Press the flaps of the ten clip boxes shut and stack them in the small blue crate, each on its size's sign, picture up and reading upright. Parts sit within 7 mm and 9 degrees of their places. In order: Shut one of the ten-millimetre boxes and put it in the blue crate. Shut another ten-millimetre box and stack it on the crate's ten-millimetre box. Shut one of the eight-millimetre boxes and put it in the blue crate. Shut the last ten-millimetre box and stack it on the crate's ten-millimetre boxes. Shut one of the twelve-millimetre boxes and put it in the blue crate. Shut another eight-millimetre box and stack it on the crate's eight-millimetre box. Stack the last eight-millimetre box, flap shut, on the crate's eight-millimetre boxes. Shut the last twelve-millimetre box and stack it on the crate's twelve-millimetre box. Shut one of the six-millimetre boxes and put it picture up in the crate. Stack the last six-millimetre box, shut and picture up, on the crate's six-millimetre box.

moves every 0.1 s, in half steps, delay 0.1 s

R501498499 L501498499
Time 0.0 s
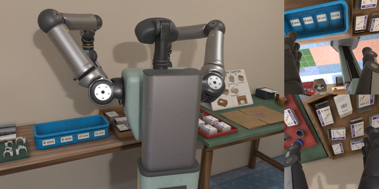C517 R532598641499600501402499480126t500425645i523574647m500574647r477574647e591515592 L428579597499600500598501520126t500576645i523426647m500426647r477426647e407506523

R501496499 L501496499
R501488499e497492503 L503488497e501490504
R503478497e497480503 L503478497e501478504
R501468496e497468503 L501466496e500468506
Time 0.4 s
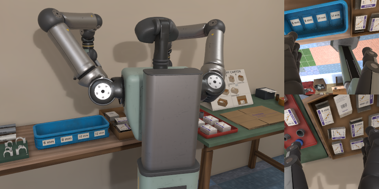C517 R532596641499600500402500480126t500425645i523574647m500574647r477574647e591514592 L428577597499600500598501520126t500576645i523426647m500426647r477426647e407505523

R501460496e497462503 L500458497e501462504
R501450499e496458501 L501452499e504456504
R501448499e494456500 L501448499e507454504
R501450499e494456500 L501448499e507454504
